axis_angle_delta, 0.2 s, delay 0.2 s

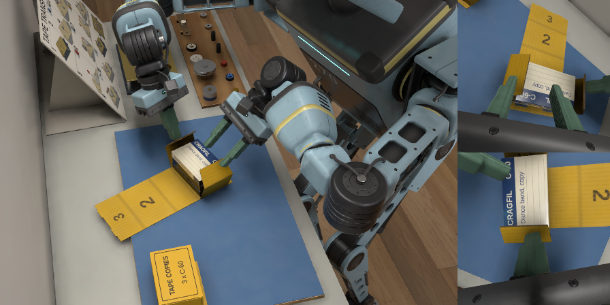R 501 -93 94, -8 37 -92, 98 20 0, 0. L 461 20 107, 68 -12 -72, 3 -98 20, 46. Base. Camera 969 807 1046, -40 -58 -71, -83 56 0

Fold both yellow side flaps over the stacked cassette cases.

right position: 0.1 1.9 -0.6; rotation: 0.83 0.21 0.52 9.5
left position: 0.0 -1.5 -0.6; rotation: 0.30 -0.94 0.17 2.7
base: 0.0 0.0 0.0
